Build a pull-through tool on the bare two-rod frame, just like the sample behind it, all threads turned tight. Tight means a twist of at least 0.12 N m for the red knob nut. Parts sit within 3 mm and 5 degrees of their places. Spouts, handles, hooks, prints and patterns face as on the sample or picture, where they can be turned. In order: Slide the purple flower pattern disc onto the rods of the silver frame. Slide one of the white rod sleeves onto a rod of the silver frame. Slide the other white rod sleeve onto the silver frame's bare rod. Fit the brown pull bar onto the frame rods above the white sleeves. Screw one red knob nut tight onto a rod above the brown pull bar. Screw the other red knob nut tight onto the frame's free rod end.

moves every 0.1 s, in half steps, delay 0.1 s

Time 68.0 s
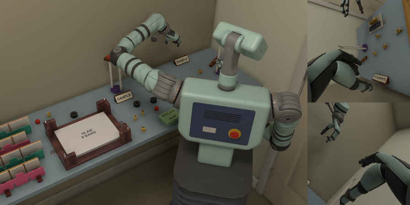C541 R590761616484539591479409535081t513490603i518589604m503590605e651792520 L530746656497587550401490511042t512496606i518423607m505458587e466719583

Lm501502491
Li499497499m501500495
hold
B501499500
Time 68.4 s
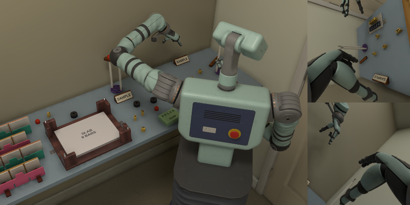C541 R590761616484539591479409535081t513490603i518589604m503590605e651792520 L530746656497587550401490511059t513510603i514411604m505464565e466719583

B507495496
B517488489
R507500502499500501500 B529479481
L513500507 B538472475
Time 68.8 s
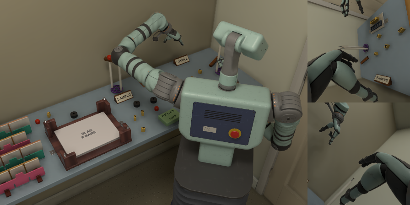C541 R593760618486538591479409535081t513490603i518589604m503590605e654792521 L534745658498586550401491512060t513510603i513411604m505463563e470719587

B544467472
B546466470
B545467471
B539471474
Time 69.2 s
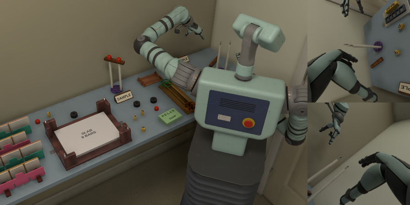C541 R623761632493539592483409538081t513490603i518589604m503590605e673792529 L567746677501587550403490520060t513510603i513411604m505463563e496719610

B531477480
B520485487
B509494494
hold
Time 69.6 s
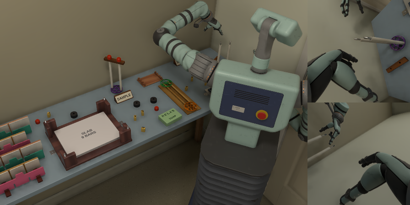C541 R644761639498539592485409539081t513490603i518589604m503590605e688793534 L592746688504587550404489526060t513510603i513411604m505463563e515719625

hold
R497498500 L496498499500500500500
hold
hold
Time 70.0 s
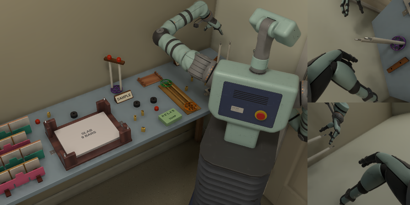C541 R643761639499539592485409538081t513490603i518589604m503590605e688793534 L590746687505586550404490527060t513510603i513411604m505463563e516719626

hold
hold
hold
hold
